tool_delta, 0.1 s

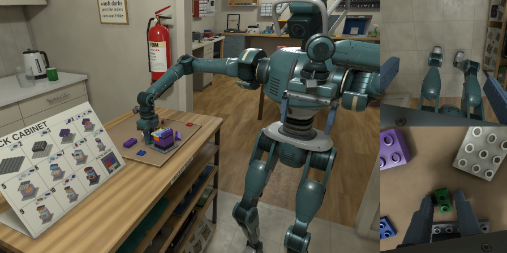R -201 590 1094, 0 100 0, 47 0 88, 28. L 319 311 664, 0 100 0, -77 0 64, 110. Base. Camera 613, -1 43 90, 100 1 0

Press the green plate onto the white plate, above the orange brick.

R500500500500500500472 L500500500 B500500500
